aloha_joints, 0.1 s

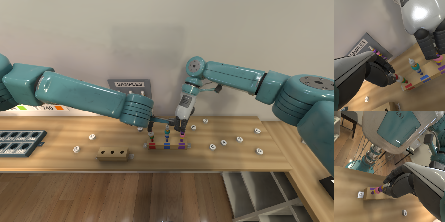R joints 91 17 -93 66 124 -90 -100, 455 -65 141, 0 -1 -100, -84 54 -1, 7, tips 15 36 124, 24 58 126, 6 58 125. L joints 104 23 -109 119 52 -83 110, 454 68 141, 0 1 -100, -99 -13 0, 8, tips 15 -35 125, 24 -58 126, 6 -58 125. Torso joints 350. Base. Head 0 45. Camera 135 0 549, 71 0 -71, 0 -100 0
[1.808, 0.405, -1.909, 2.076, 0.914, -1.451, 1.920, 0.08, 0.015, -0.035, 0.125, 0.024, -0.058, 0.126, 0.006, -0.058, 0.125, 1.588, 0.290, -1.627, 1.153, 2.167, -1.576, -1.741, 0.07, 0.015, 0.036, 0.124, 0.024, 0.058, 0.126, 0.006, 0.058, 0.125, 0.350, 0.000, 0.000, 0.000, 0.000, 0.785]

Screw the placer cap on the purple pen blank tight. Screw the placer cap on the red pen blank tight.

[1.847, 0.555, -1.957, 2.119, 0.872, -1.106, 1.493, 0.00, 0.016, -0.042, 0.123, 0.023, -0.053, 0.124, 0.006, -0.057, 0.124, 1.598, 0.473, -1.636, 1.405, 2.148, -1.262, -1.319, 0.00, 0.016, 0.042, 0.123, 0.023, 0.054, 0.125, 0.006, 0.056, 0.125, 0.348, 0.000, 0.000, 0.000, 0.000, 0.785]
